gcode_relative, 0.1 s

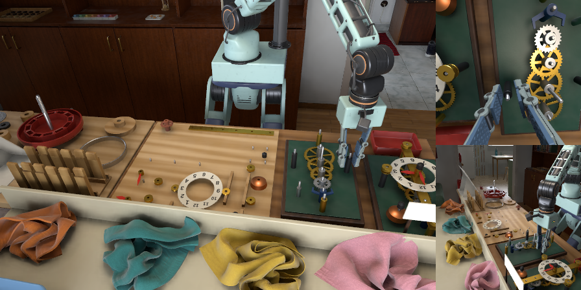R 492 364 72, 0 0 -100, 21 -98 0, 25. Base. Camera 1242 196 681, -77 -20 -61, -21 98 -6

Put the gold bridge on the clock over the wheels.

G91 G1 X-0.2 Y0.2 Z6.5
